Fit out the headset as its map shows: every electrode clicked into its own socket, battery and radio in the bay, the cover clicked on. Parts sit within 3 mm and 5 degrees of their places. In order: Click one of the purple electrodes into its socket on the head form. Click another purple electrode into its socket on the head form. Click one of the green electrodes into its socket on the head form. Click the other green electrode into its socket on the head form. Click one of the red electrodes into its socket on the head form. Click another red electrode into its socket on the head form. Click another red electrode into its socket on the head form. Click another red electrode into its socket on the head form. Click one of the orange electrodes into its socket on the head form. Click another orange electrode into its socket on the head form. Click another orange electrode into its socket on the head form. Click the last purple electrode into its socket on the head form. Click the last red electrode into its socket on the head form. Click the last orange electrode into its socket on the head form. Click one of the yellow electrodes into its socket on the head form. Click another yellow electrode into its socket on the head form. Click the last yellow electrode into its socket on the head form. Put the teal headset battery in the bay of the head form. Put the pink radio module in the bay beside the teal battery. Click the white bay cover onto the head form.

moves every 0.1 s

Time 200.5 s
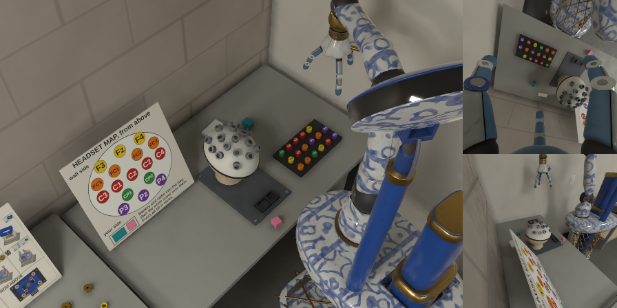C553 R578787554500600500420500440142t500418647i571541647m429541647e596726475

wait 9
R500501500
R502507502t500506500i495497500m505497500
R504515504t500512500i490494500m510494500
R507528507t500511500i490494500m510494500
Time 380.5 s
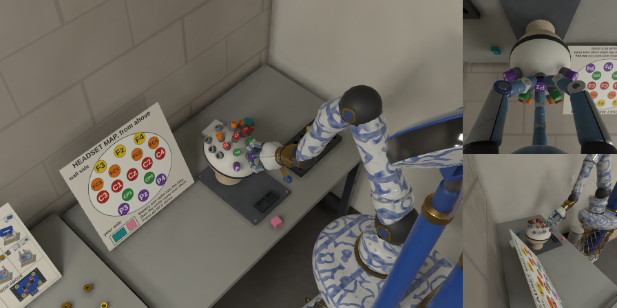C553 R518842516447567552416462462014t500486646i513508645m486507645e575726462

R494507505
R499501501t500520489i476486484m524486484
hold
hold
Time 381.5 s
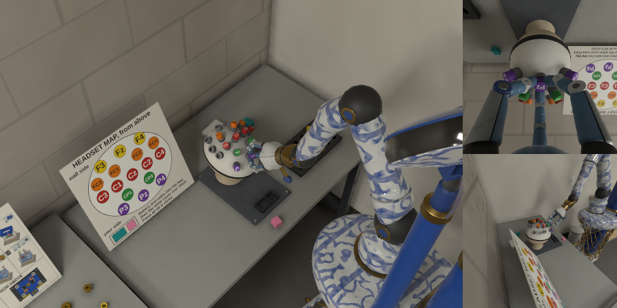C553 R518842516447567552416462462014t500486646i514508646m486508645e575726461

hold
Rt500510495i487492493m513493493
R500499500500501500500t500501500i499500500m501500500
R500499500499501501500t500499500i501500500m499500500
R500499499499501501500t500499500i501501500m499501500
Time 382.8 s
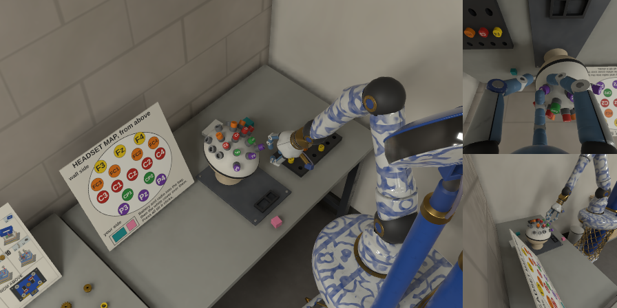C553 R538846524463586536408474470026t500479647i518511646m482511646e589723466

R528529533489499488500
R526531534489499488500i501500500
R523532534489500488500
R523533534489500488500e503536537
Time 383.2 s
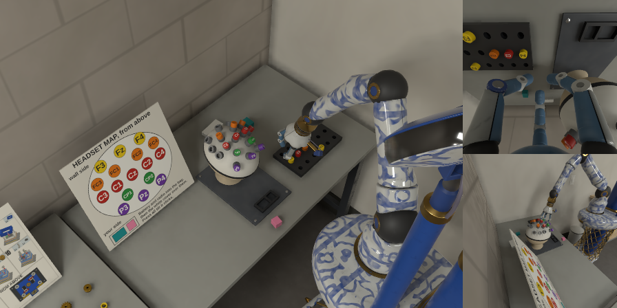C553 R550860539480596520405485472027t500479647i519511646m482511646e597736485

R522533533489499488500
R521533532490499488500
R518531528491500489500
R514527522492500490500
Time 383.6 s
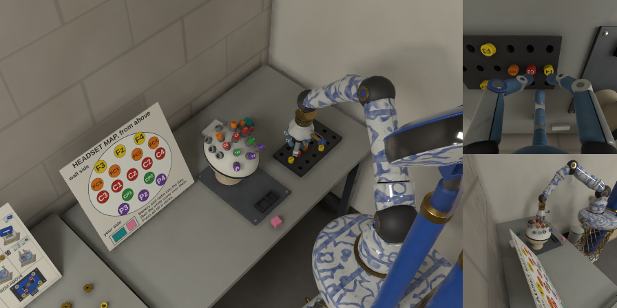C553 R559874551496600503404497473027t500479647i519511646m482511646e597755499

R509521513495500493500
R503514506
R501507501
hold
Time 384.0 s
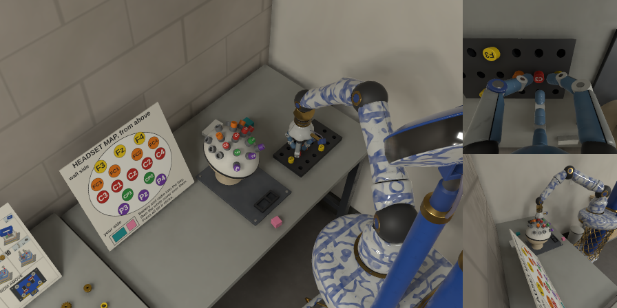C553 R561880553500600500404500473027t500479647i519511646m482511646e594763503

hold
hold
hold
R501505501500500499500
R502510501
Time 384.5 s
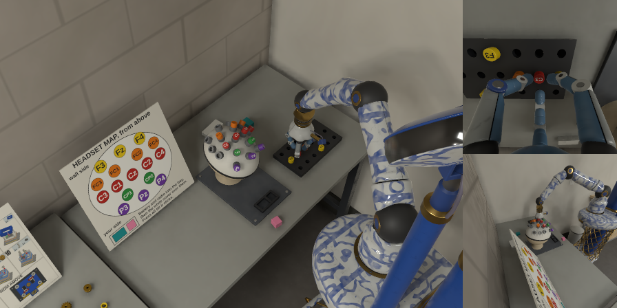C553 R562880554500600500404501473027t500479647i519511646m482511646e594764503

R501512501
R500511500
R500507500
hold
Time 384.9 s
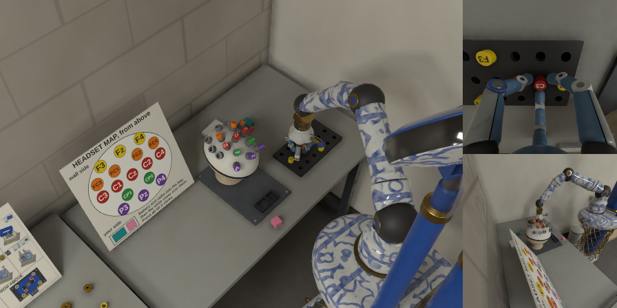C553 R562885554501600500404501473027t500479647i519511646m482511646e593767504

hold
hold
Rt500505500i496498500m503498501
R500500500500501500500
Rt500505500i496498500m504498500
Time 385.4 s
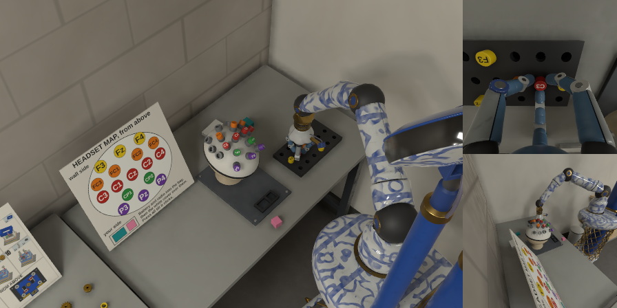C553 R562885554501600500403501474021t500482647i517510646m483510647e593767504

Rt500505500i496498500m505497500
Rt500502500i496498500
Rt500507496i491495495m510494495
Rt500515492i482489489m519489488
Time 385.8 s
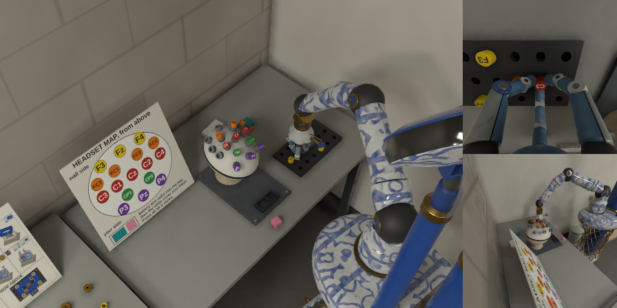C553 R562885554501600500403501474016t500485647i514508646m486508647e593767504

Rt500517490i479488486m521488485
R500498500500499500500t500517491i479488486m522488485
R500492500t500518490i477487484m523487484
R500485499t500519489i476486483m524486483
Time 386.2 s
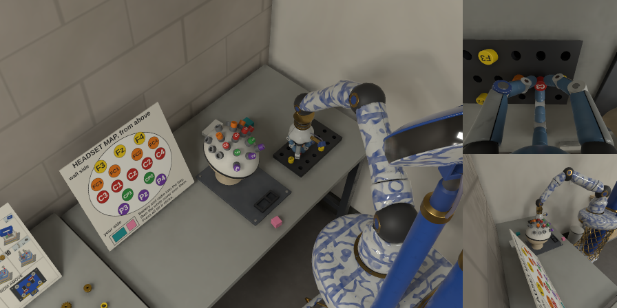C553 R562883554501600500404501473014t500486646i514508646m487508646e593766504

R499474497
R497463494
R492460484i475486483
R488463472
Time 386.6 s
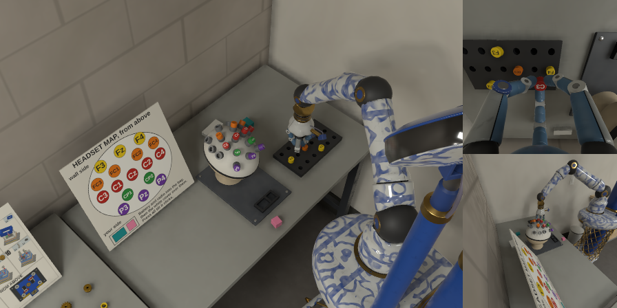C553 R559868549501600501404501473014t500486646i514508646m487507646e594755499

R485466465
R484468462
R483471460499500500500
R482473459
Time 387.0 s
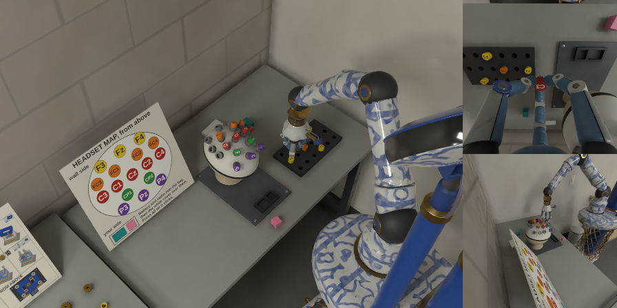C553 R552854532501600501404501473014t500486646i514508646m487507646e592739487

R482473458
R482473459
R482473459498501501500
R482473459
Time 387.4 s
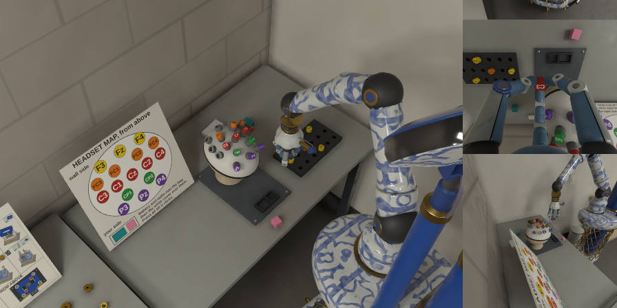C553 R544842514500600501403500474014t500486646i514508646m487507646e590728474

R482473459499500500500
R482472459
R481472459
R482472460
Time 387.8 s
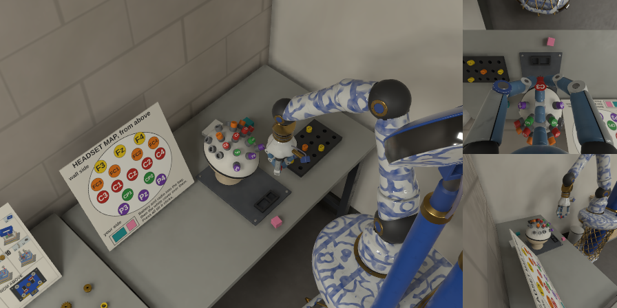C553 R536830496500600501404500474014t500486646i514508646m487507646e590720460

R482471460
R483471461
R485474466
R487479472
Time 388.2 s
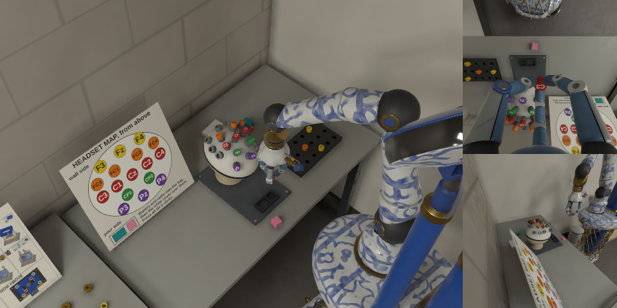C553 R529818480500600501404500474014t500486646i514508646m487507646e591715448

R491485480
R494491488499501500500
R497496495
hold
